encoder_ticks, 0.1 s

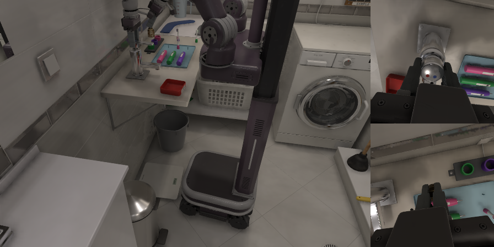R joints 5 5 36 101 26 11 -35, 505 -212 1055, 48 4 -88, 9 -100 0, 9. L joints -23 33 20 74 0 53 28, 497 5 1030, 0 0 -100, 8 -100 0, 39. Torso joints 765. Base. Camera -89 1100 1491, 23 -76 -62, -96 -29 1
2108,2102,2463,3193,2347,2171,1650,9,1787,2426,2276,2885,2045,2652,2362,39,765,0,0,2048

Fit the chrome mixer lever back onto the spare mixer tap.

2108,2103,2462,3193,2346,2171,1651,0,1787,2432,2281,2886,2044,2639,2361,29,765,0,0,2048
